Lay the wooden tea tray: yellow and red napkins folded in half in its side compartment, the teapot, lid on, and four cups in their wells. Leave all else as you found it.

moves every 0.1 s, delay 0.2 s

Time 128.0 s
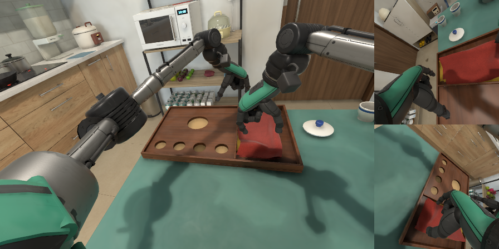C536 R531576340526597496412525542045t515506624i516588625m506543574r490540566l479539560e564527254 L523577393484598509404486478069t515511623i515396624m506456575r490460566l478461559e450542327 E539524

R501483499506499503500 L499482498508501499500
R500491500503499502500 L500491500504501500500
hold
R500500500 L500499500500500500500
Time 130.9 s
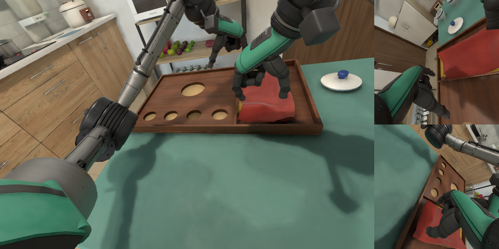C541 R522558330519598509410514540045t515506624i516588625m506543574r490540566l479539560e565543250 L512558384486596526403492475069t515511623i515397624m506456575r490460566l479461559e440550321 E539524

B499496566
B500496572
B500495577
B499495579
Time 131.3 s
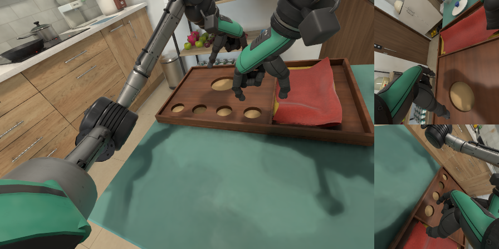C541 R521558330519598509410514540045t515506624i516588625m506543574r490540566l479539560e565543250 L512558384486596526403492475069t515511623i515397624m506456575r490460566l478461559e440550321 E539524

B499495578
B499496575
B499496570
B499496561
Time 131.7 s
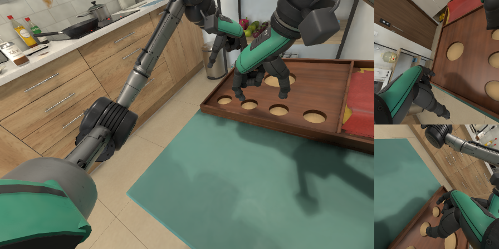C541 R522559330519598509410514540045t515506624i516588625m506543574r490540566l479539560e565543250 L512558384486596525403492475069t515511623i515397624m506456575r490460566l478461559e440550321 E539524

B500496551
B500498540
B500499528
B500499514
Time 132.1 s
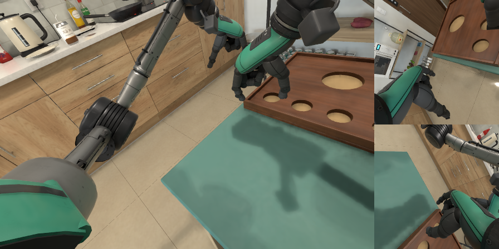C541 R522559330519598509410514540045t515506624i516588625m506543574r490540566l479539560e565543250 L512558384486596525403492475069t515511623i515397624m506456575r490460566l479461559e440550321 E539524

hold
hold
hold
hold
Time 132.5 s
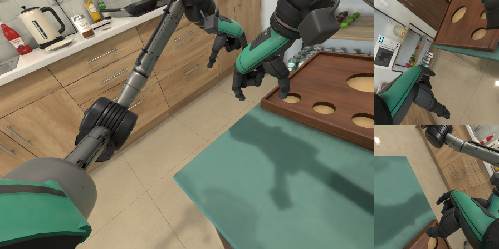C541 R522559330519598509410514540045t515506624i516588625m506543574r490540566l479539560e565543250 L512559384486596525403492475069t515511623i515397624m506456575r490460566l478461559e440550320 E539524

hold
hold
hold
hold
E498500
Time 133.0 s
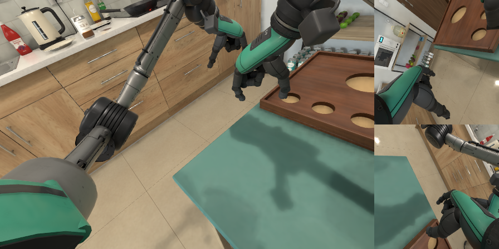C541 R522559330519598509410514540045t515506624i516588625m506543574r490540566l479539560e565543250 L512559384486596525403492475069t515511623i515397624m506456575r490460566l479461559e440550321 E539524

E484499
E458497
E425495
E392494
E367492
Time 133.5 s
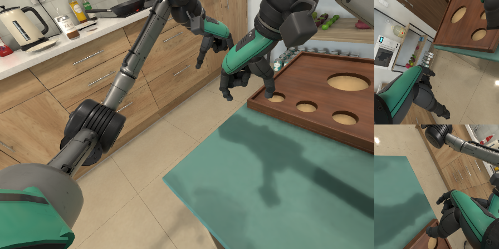C542 R512558332518598510406514532045t515506624i516588625m506543574r490540566l479539560e562543256 L498558384484596524406492467069t515511623i515397624m506456575r490460566l479461559e432550315 E534524

E352491
E349491
E359492
E380493
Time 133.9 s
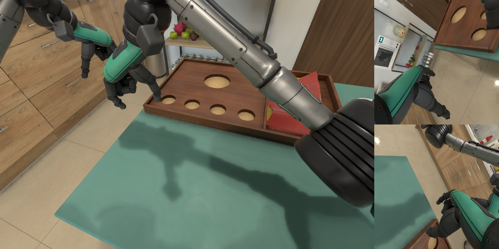C545 R458558325511598518403514482045t515506624i516588625m506543574r490540566l479539560e539543284 L420558364474596513434492425069t515511623i515397624m506456575r490460566l478461559e396550271 E503522

E412495
E448497
hold
hold
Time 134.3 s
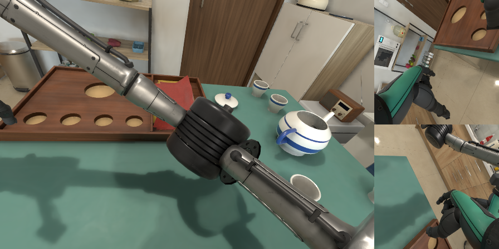C541 R418560298502598521421514441045t515506624i516588625m506543574r490540566l479539560e509545296 L367560315471596500474492404069t515511623i515397624m506456575r490460566l478461559e387552222 E474520

hold
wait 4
Rt500499500i500501499
Rt500490500i500512497m499503510r500500503l500500501
Rt500476496i502527491m498524533r498507526l501499512
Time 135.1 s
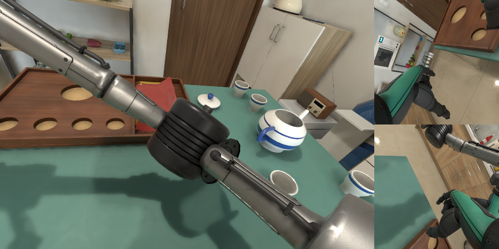C540 R415560293501598521424514437045t515506624i516588625m506543574r490540566l479539560e506545297 L363560309471596499479492403069t515511623i515397624m506456575r490460566l478461559e387552216 E471520

Rt500467488i504531488m498561539r497539547l497517538
Rt499469484i505527487m499575524r498581536l493558541
Rt499480486i504518489m500564500r501582511l488581514
Rt500491492r498552491l491566488
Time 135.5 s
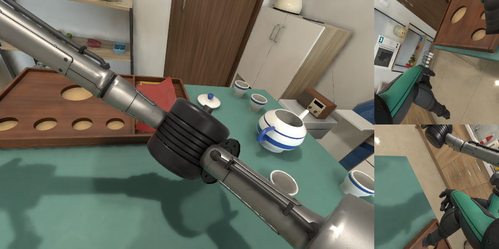C540 R415560293501598521424514437096t515478618i518617616m504582615r490560606l478544588e506545296 L363560309471596499479492403069t515511623i515397624m506456575r490460566l478461559e387552216 E471520

Rt501497496i501504497r499518491l498533479
Rr499506496l501511488
hold
hold
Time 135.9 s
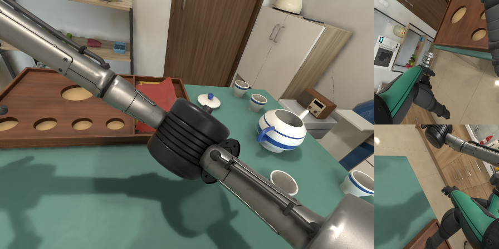C540 R415560293500598521424514437096t515464606i521630607m504630608r488629605l468623587e506545297 L363560309471596499479492403069t515511623i515397624m506456575r490460566l479461559e387552216 E471520

hold
Rl500500501
hold
Rl501500500
hold
Rl500500499
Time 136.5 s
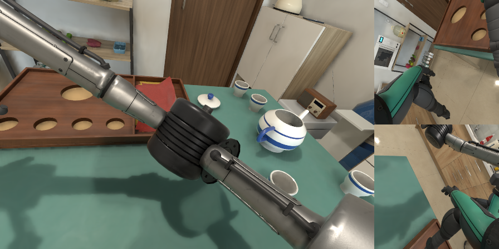C540 R415560293501598521424514437096t516464606i521630607m504630608r488631604l469625584e506545297 L363560309471596499479492403069t515511623i515397624m506456575r490460566l478461559e387552216 E471520

hold
hold
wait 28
Re505490506
R500499499e510480511
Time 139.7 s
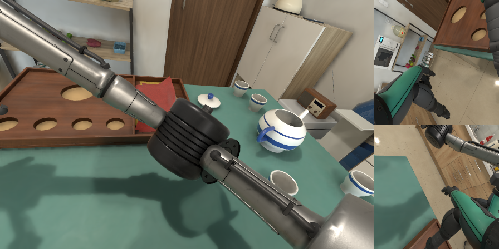C540 R415560293501598521424514437096t516464606i521630607m504630608r488631604l469625583e506545297 L363560309471596499479492403069t515511623i515397624m506456575r490460566l478461559e387552216 E471520

R500498500e512474512
Re511473510
Re510472508
Re509472505
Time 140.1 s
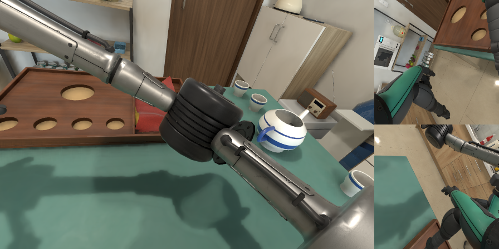C540 R415560293501598521424514437096t515464606i521630607m504630608r488631604l469625583e509538300 L363560309471596499479492403069t515511623i515397624m506456575r490460566l479461559e387552216 E471520

Re508472503
R500498500e506478501
Re502490500
hold
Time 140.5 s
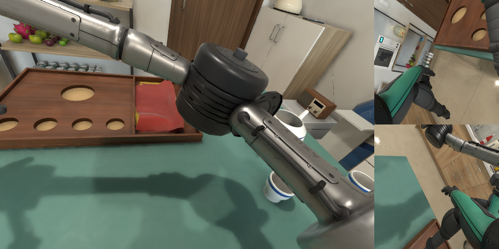C540 R415561293501598521424514437096t515464606i521630607m504630608r488631604l469625583e512526302 L363560309471596499479492402069t515511623i515397624m506456575r490460566l479461559e387552216 E471520

hold
hold
R512498504500503501500 L497498496
R525497508499507501500 L493496492500499499500
R540495514498512501500 L488494487500499498500
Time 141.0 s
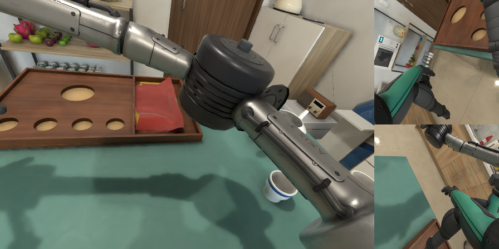C540 R415560294501598521424514437096t515464606i521630607m504630608r488631604l469625583e513524302 L363561309471596499479492402069t515511623i515397624m506456575r490460566l479461559e387552216 E471520

R551494518498516500500e554496520 L485493483500498497500
R558494521497518500500e562494517 L482493480500498497500
R561493522497519500500 L483493480500498496500
R562494522497519500500 L484492480500498496500
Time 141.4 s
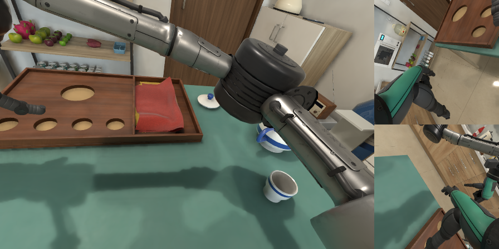C540 R430559299503598519414512450096t515464606i521630607m504630608r488631604l469625583e530524310 L358559304473596498481493402069t515511623i515397624m506456575r490460566l479461559e386551213 E471520

R562493521498519500500 L487492480500498497500
R563494520498519500500e562500494 L490492479500498497500
R563493520497519500500e562500488 L493492479500498497500
R563494520497519500500e561501482 L495492480500498497500
